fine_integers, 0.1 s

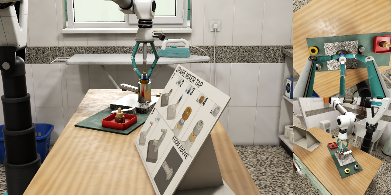R 574 -6 147, -2 -2 -100, -84 -54 3, 24, tips 0 -18 198, 17 10 199, -14 10 197. Camera 656 -1568 484, -5 96 -27, 100 5 0
57408,-621,14732,27328,-14861,-128,2377,0,-1810,19811,1669,991,19880,-1445,959,19748

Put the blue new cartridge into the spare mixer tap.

57345,-646,14526,27328,-14860,-134,4463,0,-3010,19911,2669,1591,19980,-2845,1659,19948
